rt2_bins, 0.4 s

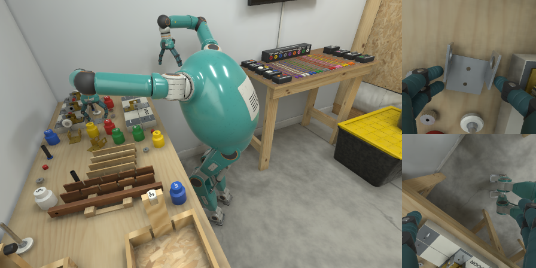R 356 -200 1061, 0 0 -100, -100 1 0, 126, tips 0 -75 146, 12 74 147, -12 74 147. L 588 263 892, 1 0 -100, 71 71 1, 68, tips 0 43 145, 12 -42 147, -12 -42 147. Base. Camera -387 948 1443, 36 -73 -57, -92 -40 -7

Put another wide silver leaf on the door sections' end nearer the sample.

0 128 128 128 128 128 128 0 128 128 128 128 128 128 128 128 128 128 128 128 128 128 128 158 128 119 128 128 138 128 128 137 128 128 128 128
